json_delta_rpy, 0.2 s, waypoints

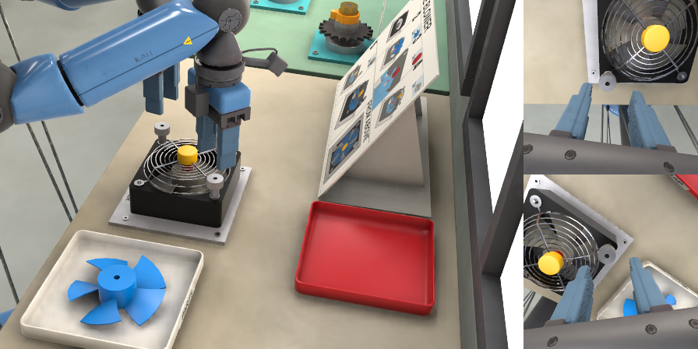R 411 -98 148, 0 0 -100, 56 -83 0, 44. L 316 47 149, 0 0 -100, -37 -93 0, 44. Base. Camera 435 -988 746, 4 81 -58, 100 -1 6

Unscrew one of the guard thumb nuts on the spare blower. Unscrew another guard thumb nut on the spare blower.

{"right": {"position": {"x": -2.5, "y": 3.5, "z": -6.6}, "rotation": {"roll": -0.3, "pitch": -0.2, "yaw": 0.0}}, "left": {"position": {"x": -2.7, "y": 4.2, "z": -7.7}, "rotation": {"roll": -0.2, "pitch": -0.2, "yaw": 0.0}}}
